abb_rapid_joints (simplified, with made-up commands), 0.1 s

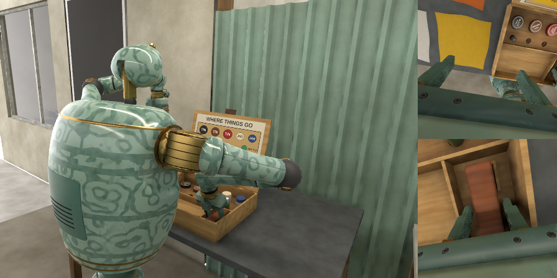R joints 81 40 -110 135 68 -98 131, 357 -136 46, 35 2 -94, 5 -100 0, 53. L joints 136 57 -109 103 154 -122 87, 449 307 354, 0 0 -100, 0 -100 0, 110. Torso joints 319. Base. Camera -440 -707 599, 77 60 -23, 62 -78 4
T_ROB_R: MoveAbsJ [80.6,39.5,-110.0,134.7,67.9,-98.3,131.4], v10, fine, tool0;
T_ROB_R: g_MoveTo 53.5;
T_ROB_L: MoveAbsJ [135.6,56.6,-109.2,103.3,154.2,-121.6,86.6], v10, fine, tool0;
T_ROB_L: g_MoveTo 110.0;
Set_torso [319.3];
Set_base [0.0,0.0,0.0];

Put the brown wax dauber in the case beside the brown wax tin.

T_ROB_R: MoveAbsJ [81.1,39.8,-109.8,135.3,68.5,-98.6,131.5], v30, fine, tool0;
T_ROB_L: MoveAbsJ [134.6,56.9,-108.8,102.9,153.3,-121.4,85.0], v40, fine, tool0;
T_ROB_L: g_MoveTo 107.0;
